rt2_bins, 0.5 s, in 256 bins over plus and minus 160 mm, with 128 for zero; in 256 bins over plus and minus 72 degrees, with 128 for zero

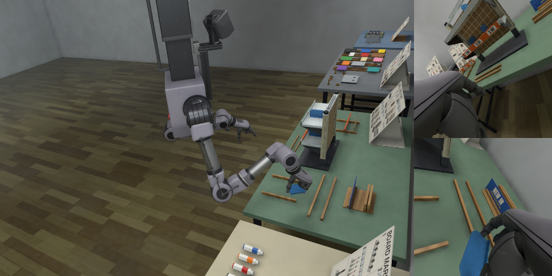R 444 -317 123, -18 4 -98, 98 8 -18, 51, tips 15 1 125, 24 90 126, 5 45 63, -12 43 56, -28 40 51. L 349 303 84, 25 11 -96, -97 11 -24, 64, tips 15 7 125, 25 -100 126, 5 -43 74, -11 -40 66, -27 -38 59. Base. Camera -11 -1446 1095, 5 87 -49, 99 -12 -10

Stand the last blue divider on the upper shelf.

0 128 128 128 128 128 128 160 128 128 128 128 128 128 128 128 128 128 128 128 128 128 128 128 128 128 128 128 128 86 128 128 128 128 128 128 128 128 128 128 128 128 128 128 128 123 104 117
